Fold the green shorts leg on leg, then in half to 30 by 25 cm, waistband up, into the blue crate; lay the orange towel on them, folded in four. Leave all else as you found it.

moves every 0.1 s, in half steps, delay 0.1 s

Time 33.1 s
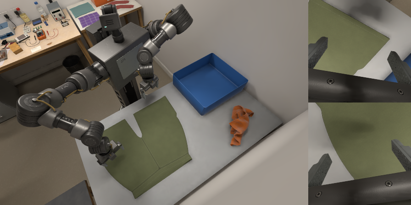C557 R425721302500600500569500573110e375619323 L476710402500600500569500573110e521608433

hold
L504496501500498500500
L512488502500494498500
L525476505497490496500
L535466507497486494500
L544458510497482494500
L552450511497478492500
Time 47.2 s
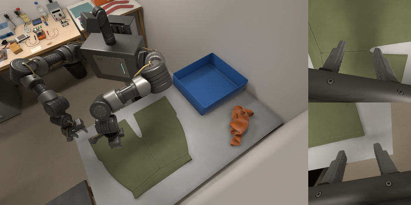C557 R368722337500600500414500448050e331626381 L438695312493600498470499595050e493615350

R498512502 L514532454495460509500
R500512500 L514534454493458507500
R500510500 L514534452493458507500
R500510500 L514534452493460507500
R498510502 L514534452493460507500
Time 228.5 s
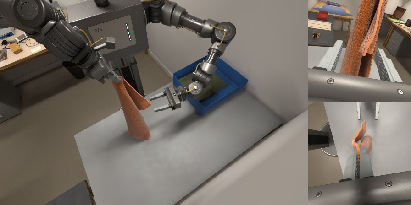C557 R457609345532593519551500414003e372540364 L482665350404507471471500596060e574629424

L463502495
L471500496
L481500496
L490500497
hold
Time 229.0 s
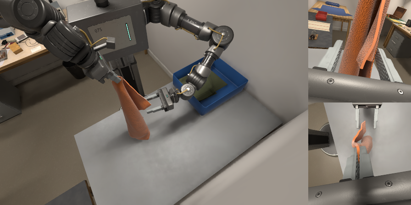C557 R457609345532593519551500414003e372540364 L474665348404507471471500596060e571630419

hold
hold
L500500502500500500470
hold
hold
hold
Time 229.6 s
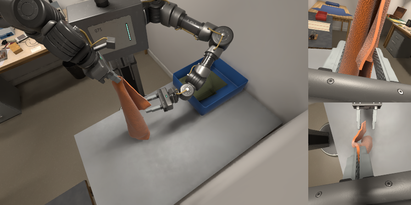C557 R457609345532593519551500414003e372540364 L473665348404507471471500596051e571630419

hold
hold
L500498500500500500484
hold
hold
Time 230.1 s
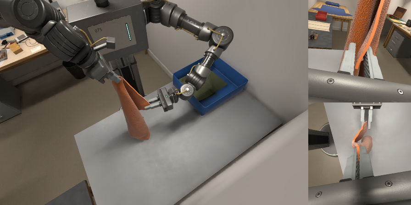C557 R457609345532593519551500414003e372540364 L474665348404507471471500596014e571630419

L500500500
L500500500500500500486
hold
hold
hold
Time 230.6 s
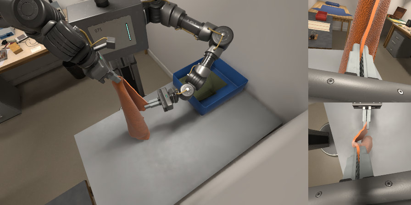C557 R457609345532593519551500414003e372540364 L474665348404507471471500596003e571630419

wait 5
R498500500 L500498502500500498500
R496500499 L501498504501500496500
R492498497500498500500 L503496506503498494500
R489498495502498498500 L503494508505498493500
R487498494502498498500 L505492509505496491500e509472507
R485498492502498498500 L504492512505496489500e509468507
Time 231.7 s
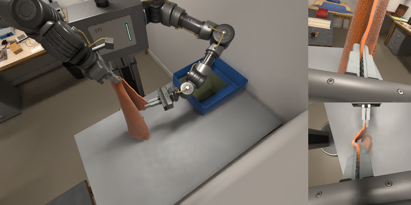C557 R456609345533593519551500414003e371540364 L474664349405510470470499595003e572628420

R483498490 L504490512506496487500e511464511
R481498490502496498500 L506486513508496487500e512462513
R479500491502496498500 L506484515508494485500e509454511
R479500491502496498500e478512489 L506484517510494485500e510454513
R476502489502496498500 L507482519510494483500
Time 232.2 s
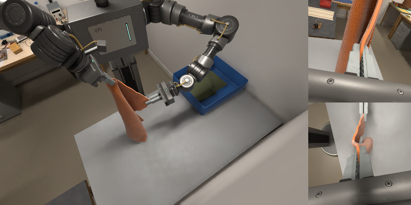C557 R452609342534592521553500415003e367540363 L475661352408522468466497594003e575619422

R474504489502496498500 L507482519512494480500
R474502489502496498500 L505478522510494481500
R475502491503496496500 L503476524510492481500
R473504493e472516486 L501476524512492480500
R473506493504498497500 L501476524512492480500
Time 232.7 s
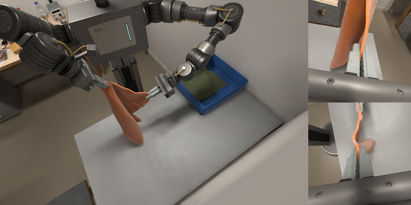C557 R447609340535591523555500417003e361543361 L477657356414537466461495592003e577607426

R473508495502496498500 L499476522512494480500
R473508495502496498500 L499476524512494480500
R474508499501496496500 L497472527512494480500
R474508501503496496500 L496472529510492481500
R472510504 L494472529510494483500
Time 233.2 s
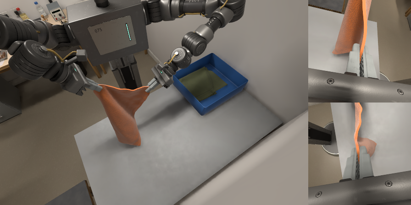C557 R440612338537589526557500418003e355546359 L477651363425555465454494589003e575593427

R472510504502496498500e471516492 L491472527512494482500
R472512506502496498500e468520490 L491470527512494480500
R472512506504496497500e468522490 L490470530512492480500
R473512508504496497500 L488468532512492480500
R473512510502496498500 L486468534512492480500e456418502
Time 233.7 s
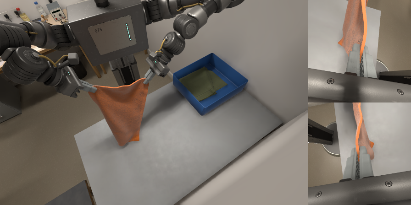C557 R434614339539588529559500419003e347550357 L476644369435568466449494586003e570577427

R474512514502496498500 L484466532510494481500
R472514516502496498500 L484468532510494481500
R472514516503496496500 L482468533512494480500
R474516516 L482468533512492480500
R476514517502496498500 L482468533510492481500
